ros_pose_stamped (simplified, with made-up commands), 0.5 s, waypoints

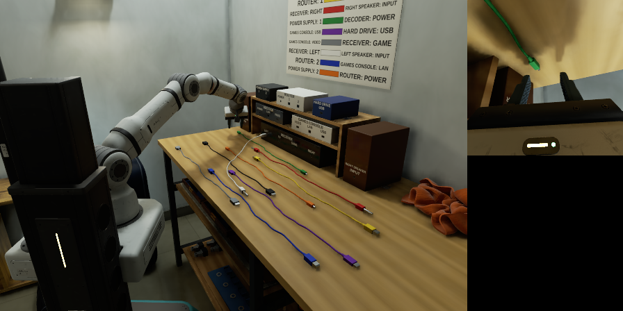R 822 -331 48, 57 10 -82, -17 99 0, 51. Base. Camera -763 -423 491, 93 6 -36, 5 -100 -3
pose: {position: {x: 0.8218, y: -0.3309, z: 0.0475}, orientation: {x: -0.081, y: 0.950, z: 0.025, w: 0.301}}
gripper: {position: 0.0508}
base: {forward: 0.0000, left: 0.0000, turn_left: 0.000}

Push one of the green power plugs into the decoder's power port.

pose: {position: {x: 0.8201, y: -0.3355, z: 0.0189}, orientation: {x: -0.064, y: 0.951, z: 0.020, w: 0.301}}
gripper: {position: 0.0567}
